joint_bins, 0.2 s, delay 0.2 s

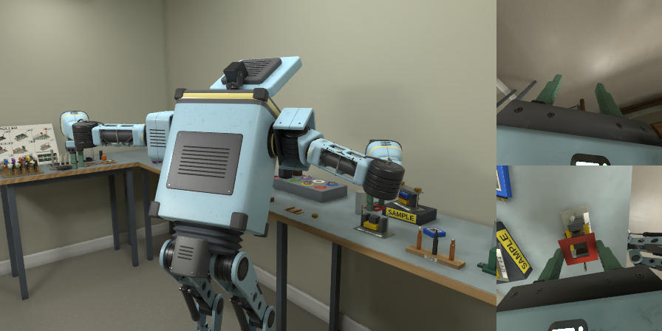R joints -40 58 67 134 80 -98 -48, 228 -505 100, 0 0 -100, -88 47 1, 61. L joints 116 116 -84 67 87 -96 65, 120 815 173, 0 0 -100, -91 -41 0, 64. Torso joints 415. Base. Camera -1225 -632 541, 90 39 -20, 40 -92 -1

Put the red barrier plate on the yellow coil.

127 128 121 126 123 134 128 119 128 128 128 128 128 128 128 148 128 128 128 128
